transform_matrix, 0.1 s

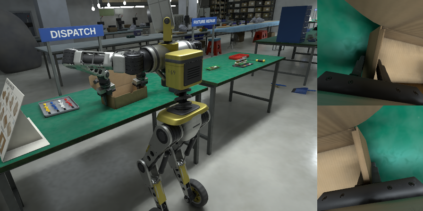R 469 -114 18, 25 1 -97, 4 -100 0, 9. L 456 154 31, 17 -14 -98, 1 -99 14, 33. Base. Camera -733 777 552, 68 -61 -40, -68 -73 -4
right matrix: 0.968 0.044 0.246 0.469 0.043 -0.999 0.010 -0.114 0.246 0.001 -0.969 0.018; gripper: 0.009
left matrix: 0.985 0.011 0.171 0.456 0.035 -0.990 -0.140 0.154 0.168 0.144 -0.975 0.031; gripper: 0.033
base: 0.000 0.000 0.000

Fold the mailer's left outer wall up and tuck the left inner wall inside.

right matrix: 0.965 0.043 0.257 0.471 0.041 -0.999 0.015 -0.114 0.257 -0.004 -0.966 0.006; gripper: 0.000
left matrix: 0.976 0.024 0.217 0.456 0.036 -0.998 -0.052 0.158 0.215 0.058 -0.975 0.026; gripper: 0.000
